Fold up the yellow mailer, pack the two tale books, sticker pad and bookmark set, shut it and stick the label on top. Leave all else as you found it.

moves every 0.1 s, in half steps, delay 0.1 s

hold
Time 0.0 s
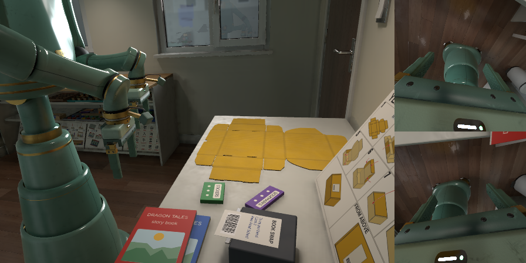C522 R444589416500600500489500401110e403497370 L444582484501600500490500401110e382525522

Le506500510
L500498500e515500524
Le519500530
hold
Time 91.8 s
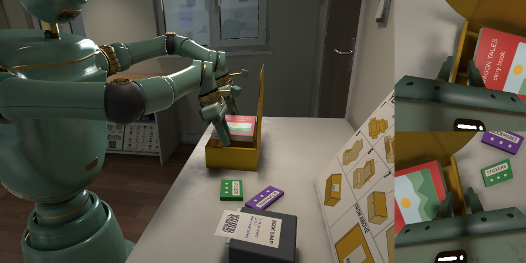C522 R517587441532594489474498404033e458536387 L532586499534594493475502403034e469519559

R510540512 L508542492
R502550512 L500548492e510514490
R496552510 L494550490
R496550510 L494548490
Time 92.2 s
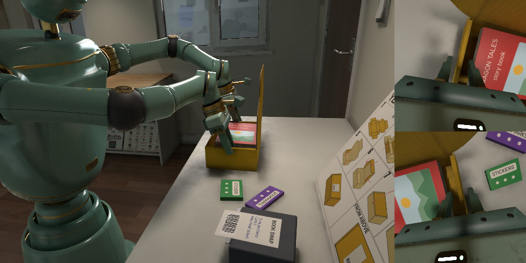C522 R520596441532594489474498404034e457541390 L535596499533594493475502403034e471522557

R498544510 L496542490
R498534510 L496534490
R498524510 L494524490496500500500
R496516508 L494516492
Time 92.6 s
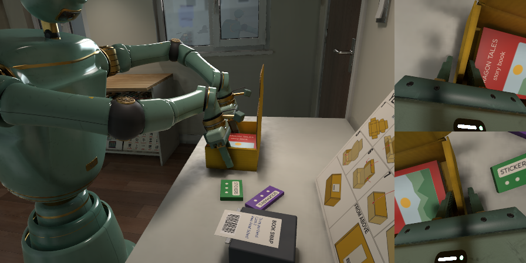C522 R520607441532594490474498404034e456547391 L535606499533594493475502403034e473526555

R496506502 L498508496
R494494496 L498492502
R492462496 L494460504
R488428498 L490428504498502500500
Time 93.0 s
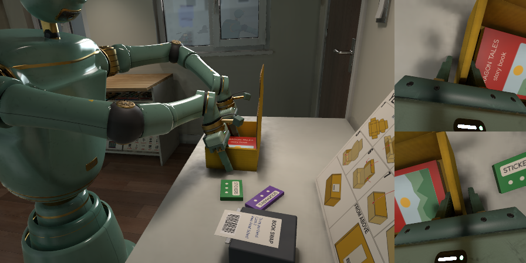C522 R519608441533594491474499403036e456548390 L535608500533594492475501403036e473528555

R482418502 L482418504
R476422507 L474422507e478468520
R462428509 L462428509
R454436509 L454438511
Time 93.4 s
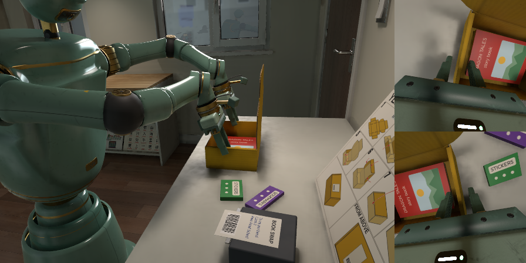C522 R514590442533594491474500403036e458538384 L530590501534594491474500403036e466520562

R468462507 L468462509
R490488502
R500500500 L500500500
hold
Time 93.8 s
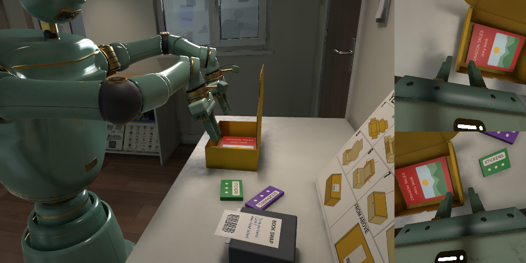C522 R509584443533594491474500403036e458534383 L525583503533594491474500403036e463519565

R496496494500498500500 L496496494500500500510
R487488456502488500500 L487496458500498502500
R480482416504480502503 L480498418502496502510
R476482397504476502500 L476496401502496502500
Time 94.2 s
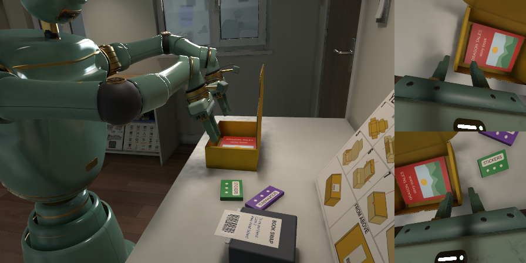C522 R508583440533594493478500402036e457534378 L524583499533594491475499403046e465518563

R474482397502474502500 L476496403500496502510e550474431
R472480399502474504500 L476498407500496502500e548468421
R472480397502474504500 L476496405500496504510e544474417
R474480397502474504500 L476496401500496504500
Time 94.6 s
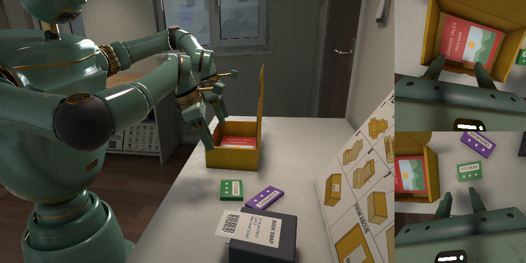C522 R503579417533594502497503400039e449536353 L519583477532595493478500402066e477512547

R474480397502476504504 L474496403500496502510
R472482397502476504500 L474498405500496502500
R472480399502474504500 L476498405500498502510
R472480399502474504500 L476496403500498502500
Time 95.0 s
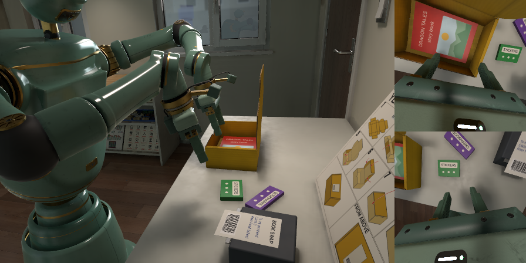C522 R497574394530595510516505401043e435537334 L514582455530595495482500402086e484508527

R472480397502474502500 L476496403500496502510
R472480397504474502500 L478498404500496502500
R474482405504476504503 L484500406500496502504
R485488442500486502500 L500512414500496502500
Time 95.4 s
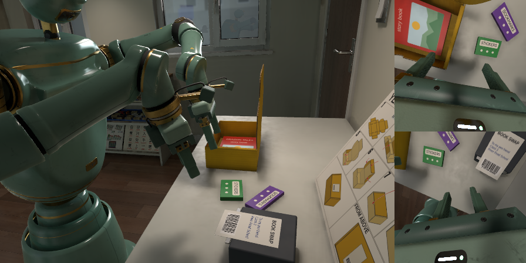C522 R490570369525595519538509408043e416536321 L508582431528596496485501401110e486507499

L518524422498498504500
R500500500 L540538431498498502500
L551544443498496500500
L535528467498498500500
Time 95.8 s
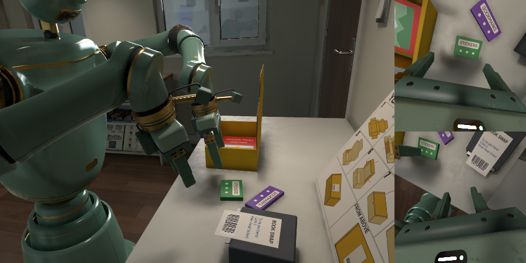C522 R489569364524595520542509410046e414536320 L512588415526597497488501401110e485514486

hold
L502500504
R498498502
hold
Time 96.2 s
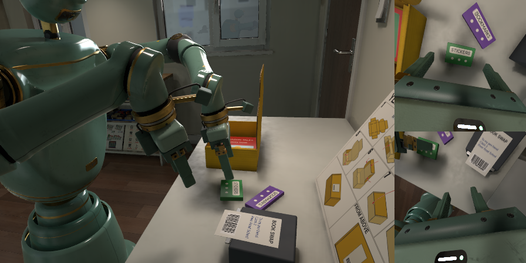C522 R489569364524595520541509409046e414536320 L516591411525597497488500401110e485519481

hold
L500530500
L498562498500498500500
L498568496
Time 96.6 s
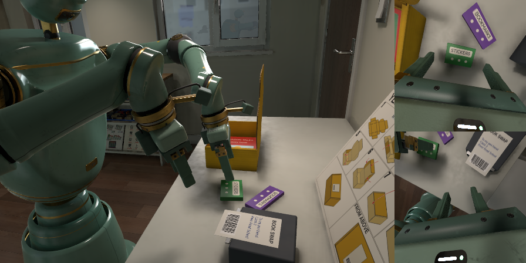C522 R489569364524595520541509409046e414536320 L516594411526597497488500401110e485521481

L498558498
L498544500500498498500
L498532500
L498516500500500500500
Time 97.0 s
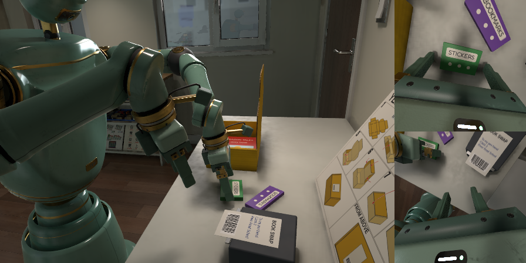C522 R489569364524595520541509409046e414536320 L516607410526597497490500401110e484530478

hold
L500500502
L500500502500500500460
L500500500500500500460
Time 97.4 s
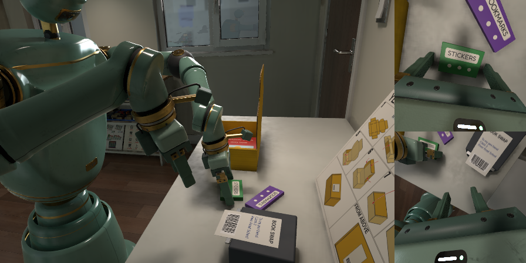C522 R489569364524595520541509409046e414536320 L516610410526597497490500401101e484531478

L500500500500500500460
L500500500500500500490
L498500502500500500490
L498500500500500500490
L500496500
L500484500
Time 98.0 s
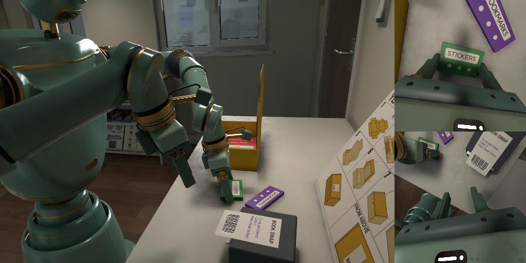C522 R489569364524595520541509409046e414536320 L516610410525597497490500401084e484531478

L500468500
L498460500e500466504
L496456504e502464508
L480442520500502500500
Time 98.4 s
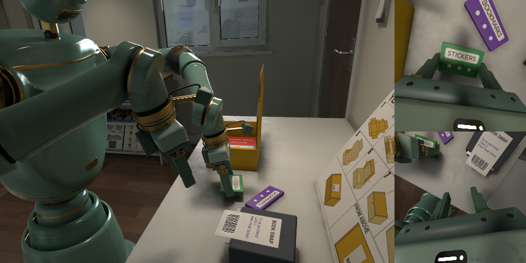C522 R489569364524595520541509409046e414536320 L516604410526597497490500401084e484527478

L465428539500504500500
L463426551500504500500
L471434555502504500500
L487452562502504502500
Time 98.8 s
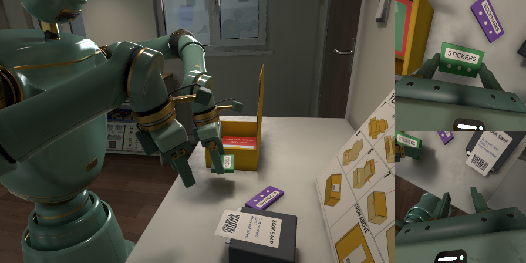C522 R489569364524595520541509409046e414536320 L510590417526596496488499401084e486515489

L506468572502504502500
L526484579500504500500
L538498585500506500500
L544504589500506502500
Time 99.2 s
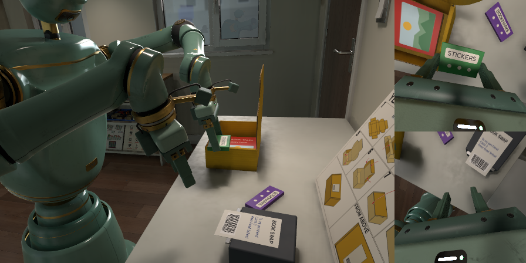C522 R489569364524595520541509409046e414536320 L511583433526596496484500401084e487509505

L546504589500504500500
L544504589500504500500
L544504587502506500500
L546504587502506500500
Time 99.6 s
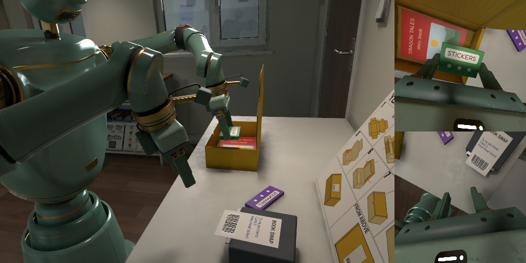C522 R489569364524595520541509409046e414536320 L522584452525597494480499402084e486512523

L546504589500506498500e481512562
L544502589
L540502581500504500500
L525502549
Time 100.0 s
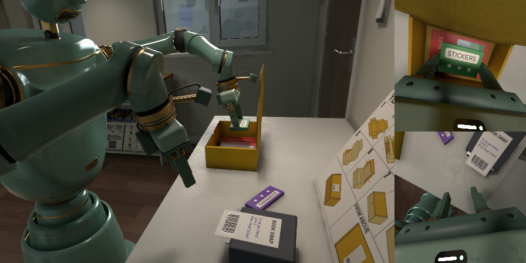C522 R489569364524595520541509409046e414536320 L532585472525596494476500403084e482516538

L508500516
hold
hold
hold
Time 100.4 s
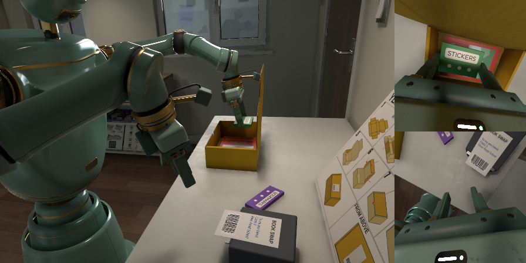C522 R489569364524595520541509409046e414536320 L535585479525597494474500403084e481517541

hold
L508534496
L514568494
L510574496
L502560500
